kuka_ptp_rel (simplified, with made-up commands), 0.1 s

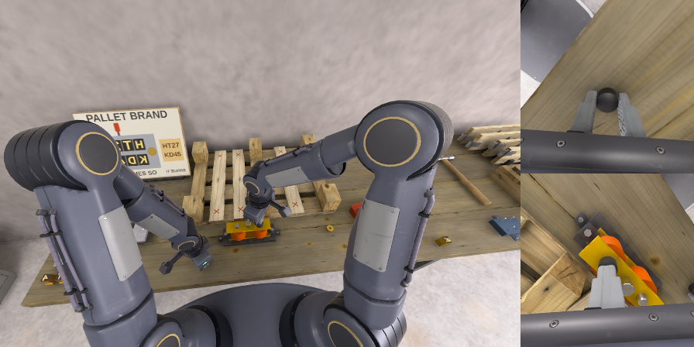R joints -26 35 4 114 -29 45 1, 369 -40 906, 0 0 -100, -79 62 0, 0. L joints -16 40 -13 138 -66 12 19, 291 170 796, -1 0 -100, 79 62 0, 25. Torso joints 511. Base. Camera 50 -8 1521, 65 -7 -76, -10 -99 0

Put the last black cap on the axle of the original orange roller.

R: PTP_REL {A1 -0.01, A2 0.31, A3 -0.13, A4 0.08, A5 -0.16, A6 -0.39, A7 0.14}
R: GRIP(0.3)
L: GRIP(0.5)
